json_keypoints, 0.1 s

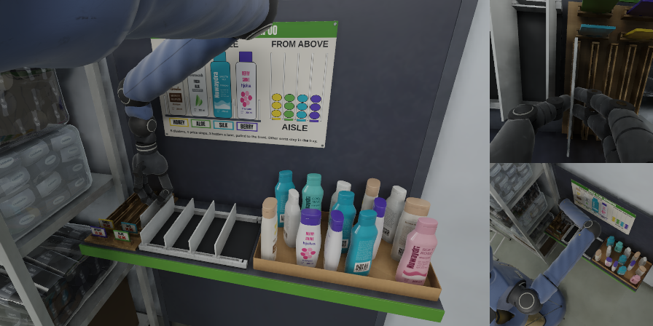R 781 77 67, 0 0 -100, 0 100 0, 0, tips 0 -10 176, 15 11 177, -15 11 178. Base. Camera 59 -416 605, 87 23 -45, 24 -97 -2
{"arm": {"points": [780.7, 76.7, 187.1, 780.6, 67.1, 67.0, 780.7, 87.1, 67.1], "thumb": [0.0, -10.1, 175.7], "index": [15.2, 11.0, 177.3], "middle": [-15.2, 10.7, 177.8]}, "base": [0.0, 0.0, 0.000]}

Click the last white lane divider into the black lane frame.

{"arm": {"points": [780.6, 76.5, 187.4, 780.6, 66.5, 67.4, 780.7, 87.0, 67.4], "thumb": [0.0, 15.9, 160.9], "index": [15.2, -9.8, 167.4], "middle": [-15.2, -11.1, 166.9]}}
